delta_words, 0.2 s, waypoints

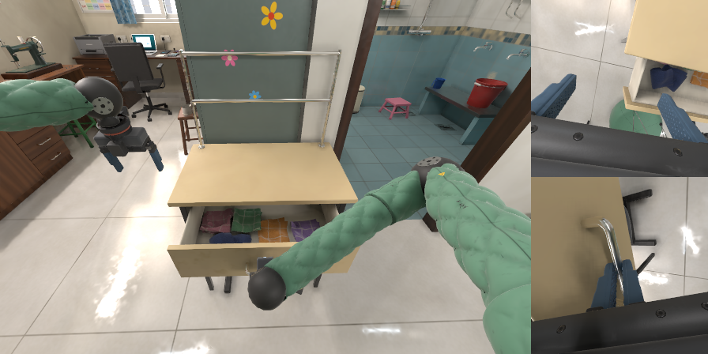R 1 679 340, -1 82 58, 3 58 -82, 10. L -365 375 503, 0 99 13, 100 -1 3, 108. Base. Head 0 39. Camera 1366, 0 63 77, 100 0 0

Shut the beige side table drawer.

R away 19 cw 1 close 3 L right 0 B500500500
